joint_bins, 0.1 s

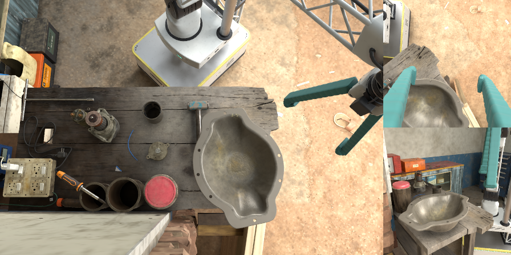R joints -76 26 47 -1 107 76, 268 798 308, 1 0 -100, 1 100 0, 177. Torso joints 161. Camera 664 670 1152, -14 -15 -98, -71 71 0

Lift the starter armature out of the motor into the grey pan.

133 128 128 127 126 124 184 128
